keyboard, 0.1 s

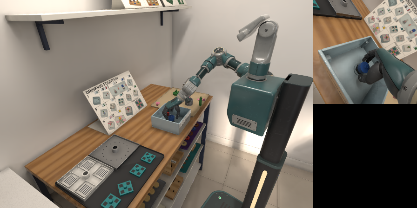R 78 635 973, 1 100 1, -100 1 4, 48, tips 15 15 124, 24 78 125, 6 79 125, -10 41 63, -21 40 56. Base. Camera 1565, -2 48 88, 100 3 0

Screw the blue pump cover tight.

> s1 q7 ring 0 0 1
